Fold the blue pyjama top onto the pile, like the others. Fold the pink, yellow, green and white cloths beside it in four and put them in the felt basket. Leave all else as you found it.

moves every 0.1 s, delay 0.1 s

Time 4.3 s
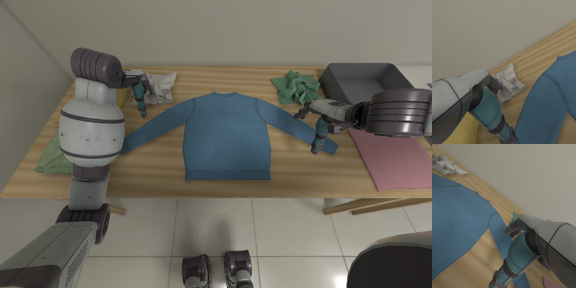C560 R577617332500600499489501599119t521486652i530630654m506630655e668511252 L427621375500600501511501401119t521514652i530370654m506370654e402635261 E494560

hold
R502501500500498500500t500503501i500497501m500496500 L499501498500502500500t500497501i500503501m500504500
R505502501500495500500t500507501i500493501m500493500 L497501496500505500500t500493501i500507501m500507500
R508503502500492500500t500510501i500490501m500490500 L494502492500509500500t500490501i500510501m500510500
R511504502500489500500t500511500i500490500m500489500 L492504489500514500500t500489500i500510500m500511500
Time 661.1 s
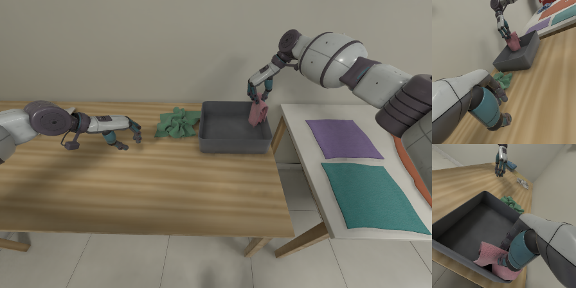C549 R549614422513599500401513500006t519537654i528563655m505564655e607552324 L413623362506599513430513430030t521467653i530417655m506417654e330547245 E500549

R491507501500500495500
R490513500500500496500t505537487m502488494
R488516500e493502502
R487514500501500499500
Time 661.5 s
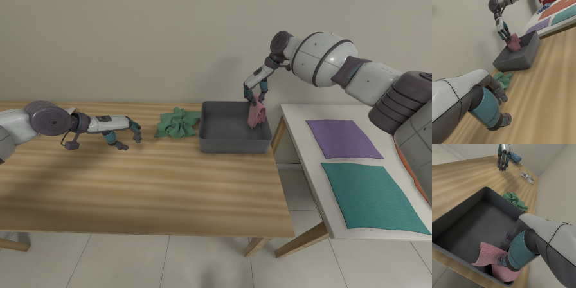C549 R545617422520598500402520500006t520536655i529562655m505564655e604552325 L413623362506599513430513430030t521467653i530417655m506417654e330547245 E500549

R486512500t505538487
R487513500
R487513500
R487513500m501488494
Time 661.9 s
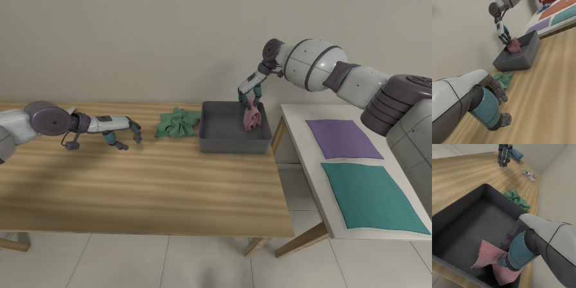C549 R540623423521598500402521500006t520536655i529562655m506564655e601554327 L413623362506599513430513430030t521467653i530417655m506417654e330547245 E500549

R487513500
R488513500
R487513500
R487514500
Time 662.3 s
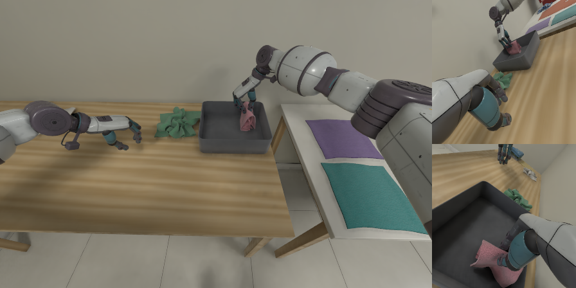C549 R534629422520598500402520500006t520536655i529562655m507564655e597557327 L413623362506599513430513430030t521467653i530417655m506417654e330547245 E500549

R487513500
R487513500
R487512500e490504504
R487513500e489503504
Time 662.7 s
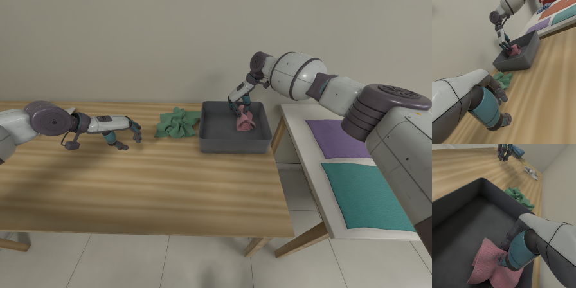C549 R529634422520598500402520500006t520536655i529562655m507564655e593560328 L413623362506599513430513430030t521467653i530417655m506417654e330547245 E500549

R487513501
R486512500
R489510499
R493506500
